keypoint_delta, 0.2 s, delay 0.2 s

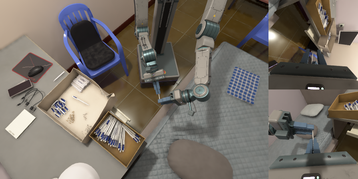R 130 721 301, 26 57 -78, -94 34 -7, 2. L 145 724 241, -83 56 -2, -56 -83 2, 26. Camera 850, -1 92 40, 100 1 0

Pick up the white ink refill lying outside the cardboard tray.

R500500500496503499504499500 L500502502505507497496493497
